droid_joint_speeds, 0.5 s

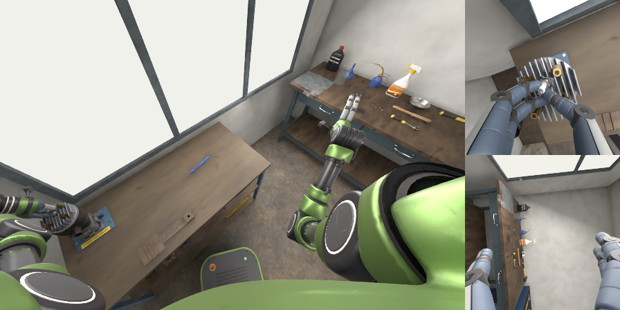R joints 40 10 121 0 -80 0, 547 -612 536, 77 -64 0, 0 0 100, 126, tips 0 -87 139, 12 86 140, -12 85 140. L joints 56 53 32 25 -106 38, 482 736 283, 11 16 -98, 9 -99 -15, 0, tips 0 6 143, 12 -10 146, -12 2 142. Torso joints 834. Base. Camera 103 -14 1029, 56 -12 -82, -22 -98 0

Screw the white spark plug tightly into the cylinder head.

[0.00, 0.00, 0.00, 0.00, 0.00, 0.00, 0.00, 0.000, 0.000, 0.000, 0.000, 0.000, 0.000, 0.000, 0.000, 0.000, -0.19, 0.00, 0.03, -1.22, -0.01, -1.81, 1.00, 0.000, 0.002, 0.002, 0.000, 0.002, -0.002, 0.000, 0.000, 0.000, 0.000, 0.000, 0.000, 0.002]
